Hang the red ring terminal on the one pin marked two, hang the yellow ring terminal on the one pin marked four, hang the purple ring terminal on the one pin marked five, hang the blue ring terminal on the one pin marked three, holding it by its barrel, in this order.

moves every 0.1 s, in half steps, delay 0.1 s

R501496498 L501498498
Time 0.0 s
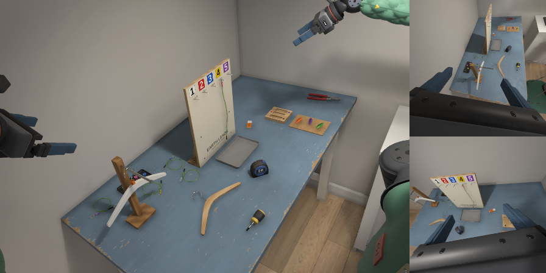C536 R573596524425560529537502593110e722598451 L407578377521563574581532450110e437628252

B500502497
L501496496 B501507489
B503514479
B504520468
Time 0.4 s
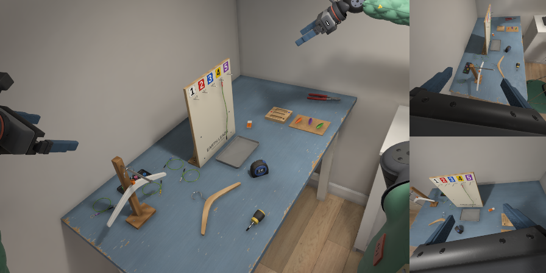C536 R578596523426560531540502592110e724598445 L407578381523563574579532448110e434628255

R500494492 B506527457
B507533448
B509539438
B510543431
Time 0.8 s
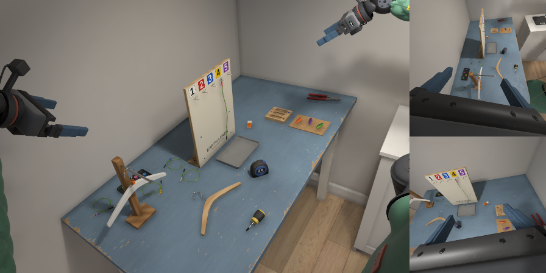C536 R597596515430560539550502586110e732598425 L410578395532563570572531439110e424628265

B511548424
B512549422
B513552417
B513552417
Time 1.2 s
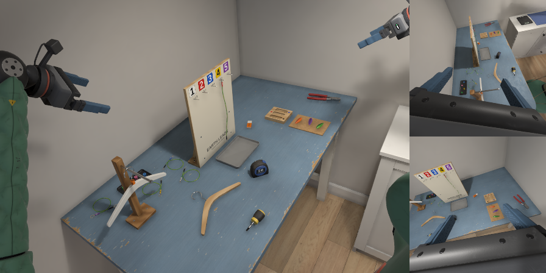C536 R632596494442560555570502571110e741598369 L422578422549563560555531423110e402628296

B512553416
B512552418
B512548423
B511546426
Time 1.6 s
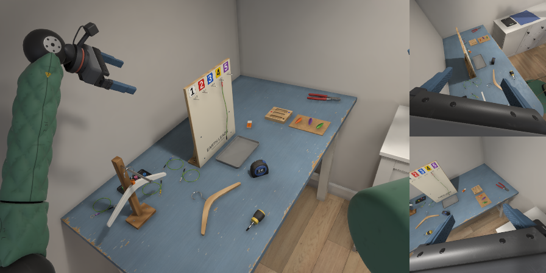C536 R660596466456560567585502553110e737598319 L439578445561563547536532412110e390628327

B510542432
B508537442
B507531450
B505525460
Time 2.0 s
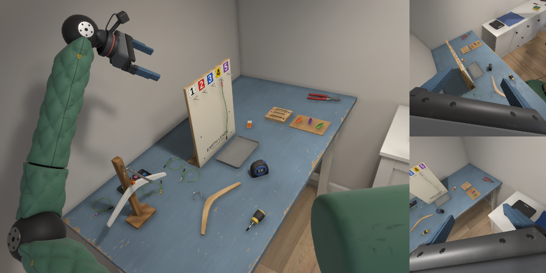C536 R675596444468560573592502539110e729598291 L453578459568563537521531407110e387628347

B504519471
B502512482
hold
hold
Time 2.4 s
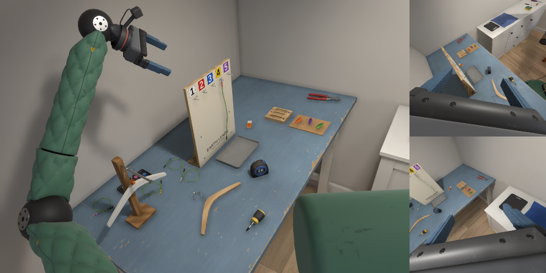C536 R681596433473560576595502532110e721599272 L460578464571563532514531406110e386628360

hold
hold
L495498495
hold
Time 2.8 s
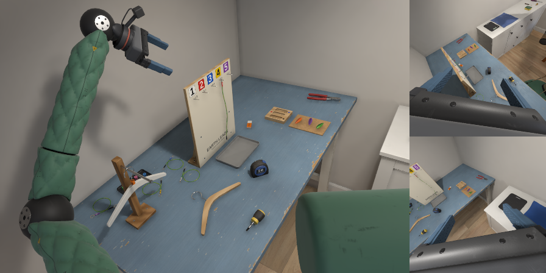C536 R681596433473560575595502532110e721598272 L461578464570563532514531406110e386628360

hold
hold
hold
hold
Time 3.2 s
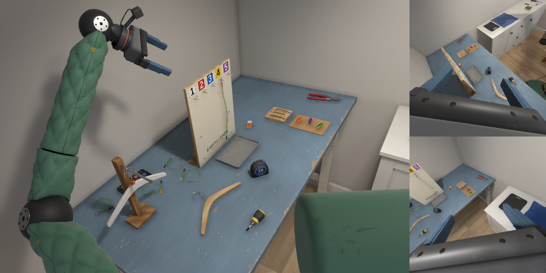C536 R681596433473560575595502532110e721598272 L460578464570563532514531406110e386628360

R477502508500500500488
R454510520502500499477
R428518533502498501500
R414522541505494503482
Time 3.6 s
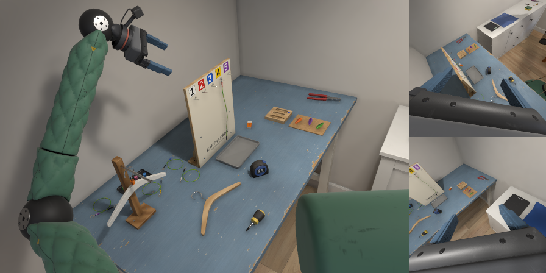C536 R675598436473560576595502532087e722596275 L460578464570563532514532406110e386628360

R404524545507492504500
R401526548510490506488
R399524547512488507500
R395526548513486509488
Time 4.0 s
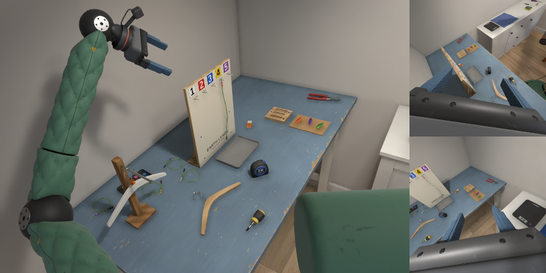C536 R655604447467555577592503538063e723593287 L460578464570563532514531406110e386628360

R395524548513486509500e513516606
R395524550512486507489
R393524550512486507500
R395524548512486507500
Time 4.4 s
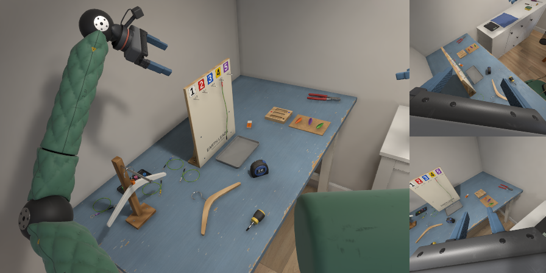C536 R634610458456546577588504547040e726595306 L460578464570563532514531406110e386628360

R394524546512486505500
R396522546510486506500
R397522547510486506500
R397524547510488506500
